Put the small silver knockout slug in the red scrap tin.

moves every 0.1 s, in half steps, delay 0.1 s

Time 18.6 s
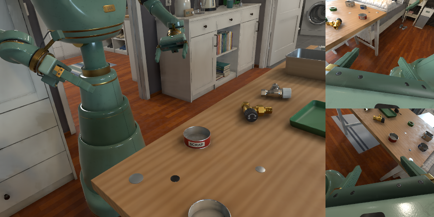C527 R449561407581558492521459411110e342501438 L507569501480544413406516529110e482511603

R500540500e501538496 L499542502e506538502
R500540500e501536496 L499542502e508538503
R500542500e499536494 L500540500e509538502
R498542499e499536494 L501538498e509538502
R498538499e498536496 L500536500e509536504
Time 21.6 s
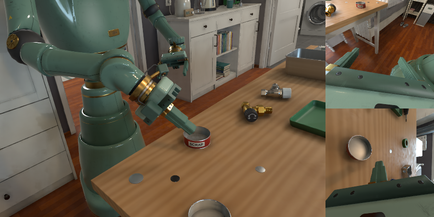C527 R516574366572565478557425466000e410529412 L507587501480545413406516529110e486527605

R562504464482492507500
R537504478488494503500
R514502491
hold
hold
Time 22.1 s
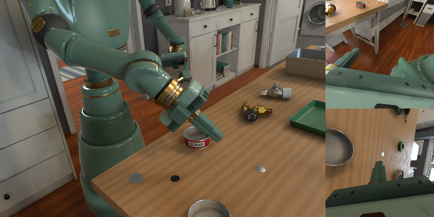C527 R528575359571566475562425478000e429520411 L507587501480544413406516529110e486527605

hold
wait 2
Re494506495 L500504500
R500498500 L500510500
R500498500e490518493 L500514500e506510502
Re489524494 L499516502e509514504
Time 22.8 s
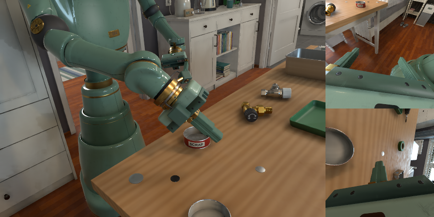C527 R527575359571566474562425478000e429521410 L507588501480544413406516529110e486528605

Re486532492 L499522502e508520503
Re487530490 L499524502e506522502
Re487534490 L498528499e504526501
Re488536489 L500532500e504530501
R500496500e490538487 L500536500e506534499
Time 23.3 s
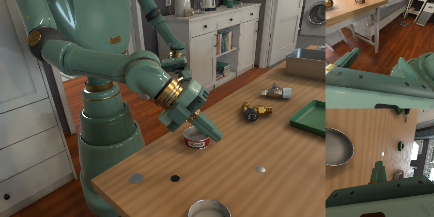C527 R527575359571566474562425478000e426528408 L507594501480545413406516529110e488533605

Re490540487 L500538500e506536502
Re491542486 L500540500e506538502
Re492542484 L499542502e506540502
R501498498e494542485 L499544502e506540499
Re496540485 L500546500e504540498
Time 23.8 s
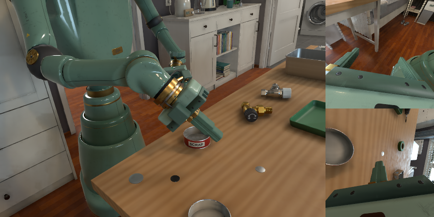C527 R527575359571566474562425478000e423539405 L507604501480544413406516529110e489543605

Re496540485 L500546500e504542498
Re498540483 L500546500e504542498
Re499540484 L499546502e506540499
Re500538483 L500544500e506540499
Re502538484 L500542500e506540499
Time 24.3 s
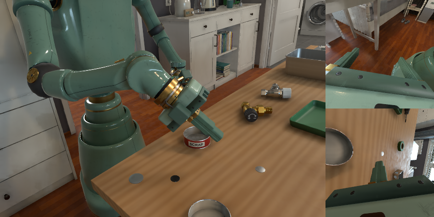C527 R527574359571566474562425478000e422550401 L507617501480545413406516529110e491554605

Re503538482 L500542500e506540499
Re503536482 L499540502e506538502
R500500500e504536481 L499538502e506536502
Re506536482 L500534500e508534503
R500500500e506532482 L498530499e509532502
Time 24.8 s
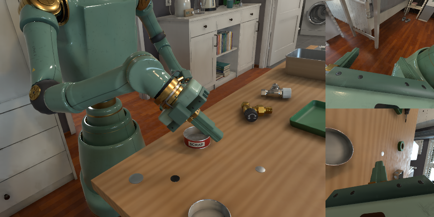C527 R527574359571566474562424478000e423560396 L507628502480545413406516529110e492564605

Re506526485 L500528500e507526500
R500500500e506520489 L500524500e506522499
Re504516491 L500520500e503520500
R498502499 L498516499e503516500
L500512500e503512500
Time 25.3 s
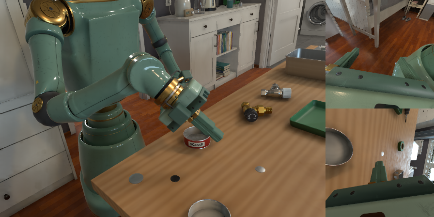C527 R527575359571566474562424478000e424566392 L507635501480544413406516529110e494570605

L500506500
hold
hold
R520506483
R545510464
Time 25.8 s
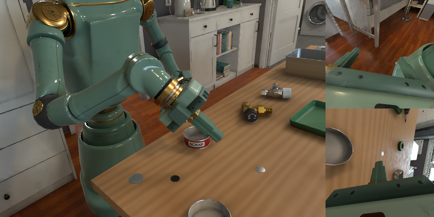C527 R527575359571565474562424478000e424567391 L507636501480544413406516529110e494572605

R562516451
R566520452
R559522462
R545522474
R524514488
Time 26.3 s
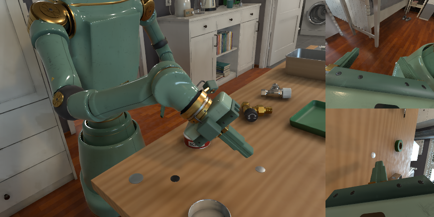C527 R542579348571566475562425477000e440562393 L507637501480545413406516529110e494572605

hold
hold
hold
R528524503
R551544508
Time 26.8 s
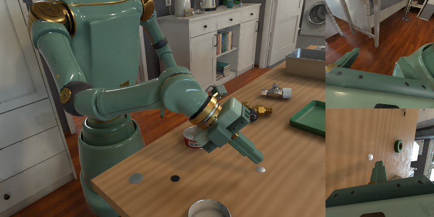C527 R545581346571566474562425478000e443560394 L507637501480544413406516529110e494572605

R544544511
R515530506
R492516504
R481506506
R470506510
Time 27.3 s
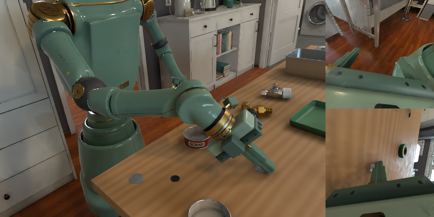C527 R552589348571565474561424478000e450559397 L507636501480544413406516529110e494572605

R462506514
R458506516
R458508516 L500500500
R458506516
R458506516
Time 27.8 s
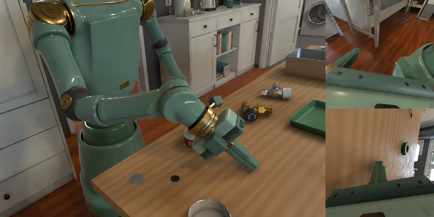C527 R543589351572565474561424478000e440566396 L507637501480544413406516529110e494572605

R459506514
R456508515
R458508513
R458508516
R458508516
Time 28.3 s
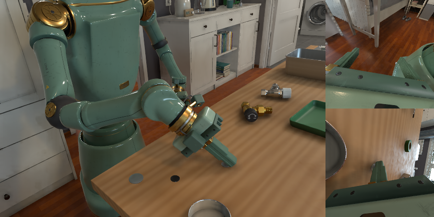C527 R533589355572565474561424478000e428571396 L507637501480544413406516529110e494572605

R458506516
R456508515e456504492
R458508516
R459506514
R458506516
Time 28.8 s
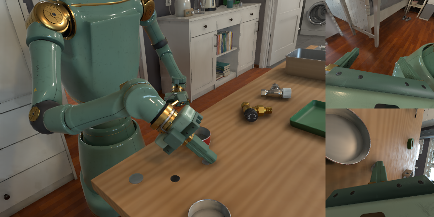C527 R523589359572565474561424478000e417573395 L507637501480544413406516529110e494572605

R456508515
R459508514
R465508514
R470506510
R480506507
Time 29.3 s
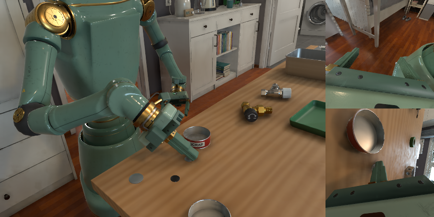C527 R514589362572564474561423478000e407574395 L507637501480544413406516529110e494572605

hold
hold
hold
hold
R486506505
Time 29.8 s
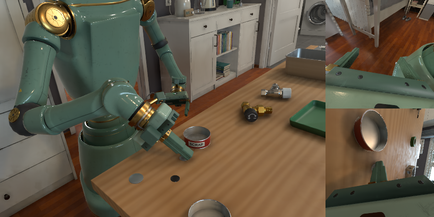C527 R511589363572565474561424478000e404573395 L507637501480544413406516529110e494572605

R476506509
R464506511
R460506513
R458506513
R458506516
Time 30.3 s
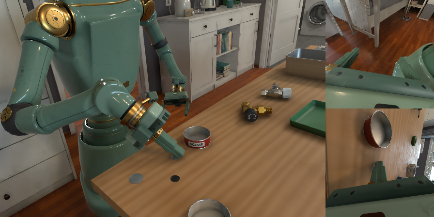C527 R505589365572565474561424478000e398573396 L507637501480544413406516529110e494572605

R458506516
R458508513
R458506513
R456506515
R458506516
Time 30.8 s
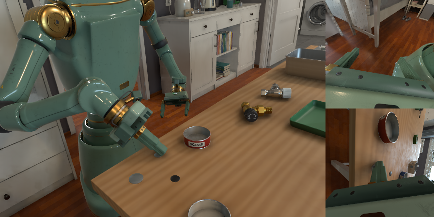C527 R495589369572564474561424479000e386570397 L507637501480544413406516529110e494572605

R459506514
R464506511
R474506508
R484506505
hold
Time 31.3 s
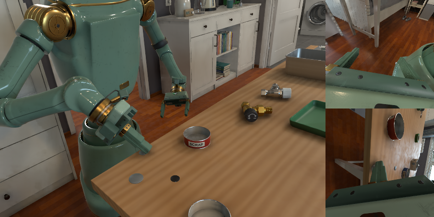C527 R486589372572565474561424479000e377567399 L507637501480544413406516529110e494572605

hold
hold
hold
R493504502
R489502504
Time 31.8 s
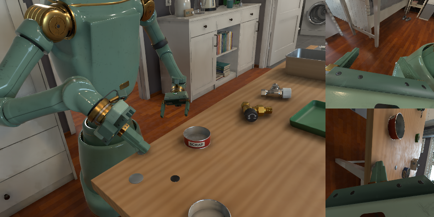C527 R486589372572565474561424479000e376567399 L507637501480544413406516529110e494572605

R488502503
R490502503
R493502502
hold
hold
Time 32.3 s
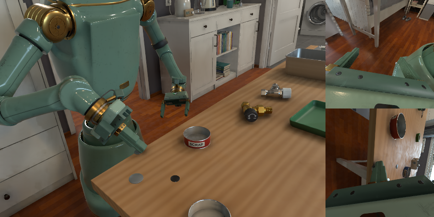C527 R484589373571565474561424478000e374566400 L507637501480544413406516529110e494572605

hold
R501500498
R504498495500502500500
R501488498494506488500
R494478505488510473500
